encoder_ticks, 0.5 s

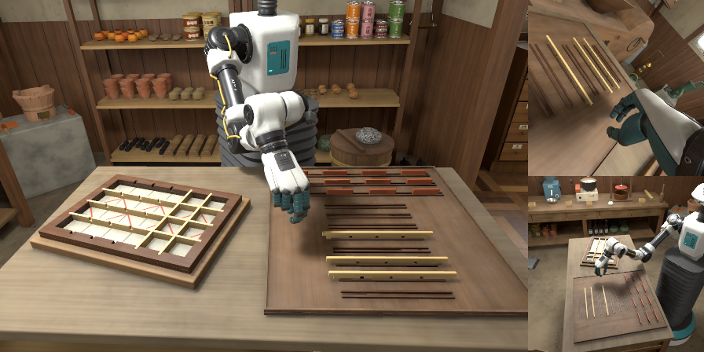R joints 49 8 84 7 -92 3, 641 -292 74, 0 2 -100, 100 -8 0, 16, tips 15 31 125, 21 62 126, 4 62 125, -9 38 59, -21 38 55. Torso joints 305. Base. Camera 1178 -641 531, -77 40 -50, 48 88 -3
2605,2143,3000,2122,1003,2084,16,15,31,125,21,62,126,4,62,125,-9,38,59,-21,38,55,305,0,0,2048

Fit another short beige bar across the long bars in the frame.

2740,1944,2688,1781,1126,2367,16,15,31,124,21,62,126,4,63,125,-10,38,59,-20,38,55,305,0,0,2048
